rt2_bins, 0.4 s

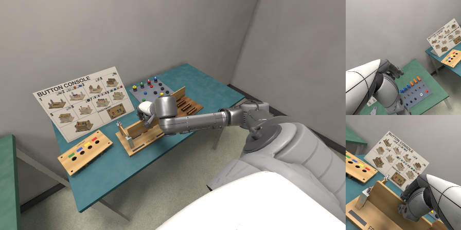R 570 -228 965, 17 3 -98, 98 12 17, 1, tips 18 44 132, 23 62 135, 5 60 133, -11 43 71. L 367 531 1380, 0 0 -100, -100 0 0, 104, tips 9 10 133, 25 -112 135, 7 -113 135, -11 -113 131. Base. Head -38 47. Camera 116 -47 1513, 53 -42 -73, -62 -79 0

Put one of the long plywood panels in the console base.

0 128 127 86 128 128 128 255 128 128 128 128 128 128 128 128 128 128 128 128 128 128 128 128 128 128 0 128 128 128 128 128 128 128 128 128 128 128 128 128 128 128 128 128
